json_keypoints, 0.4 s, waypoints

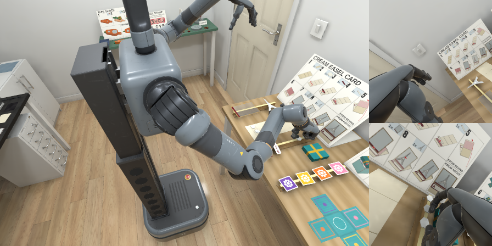R 680 -154 46, 1 0 -100, 98 -18 1, 13, tips 17 26 108, 26 68 109, 6 43 75, -13 40 67. L 535 286 447, 0 0 -100, -100 0 0, 96, tips 17 13 122, 29 -106 123, 6 -107 125, -18 -107 121. Base. Camera 38 -568 778, 13 68 -72, 96 -26 -8
{"right": {"points": [679.6, -153.4, 166.3, 664.0, -150.7, 46.2, 696.9, -156.9, 46.4], "thumb": [17.3, 25.6, 107.8], "index": [25.8, 67.6, 109.1], "middle": [5.6, 43.5, 74.7], "ring": [-13.1, 40.3, 66.7]}, "left": {"points": [535.3, 285.9, 566.6, 477.3, 285.8, 446.6, 593.3, 285.8, 446.6], "thumb": [16.8, 12.6, 122.0], "index": [29.1, -106.0, 123.5], "middle": [5.6, -106.9, 124.6], "ring": [-18.0, -107.0, 121.0]}, "base": [0.0, 0.0, 0.000]}

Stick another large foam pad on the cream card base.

{"right": {"points": [677.5, -153.5, 145.7, 663.9, -150.4, 25.3, 696.6, -156.8, 26.1], "thumb": [17.2, 25.8, 107.8], "index": [25.8, 67.6, 109.4], "middle": [5.6, 43.5, 74.8], "ring": [-13.2, 39.8, 67.0]}, "left": {"points": [535.4, 285.8, 566.5, 477.4, 285.8, 446.5, 593.4, 285.8, 446.5]}}
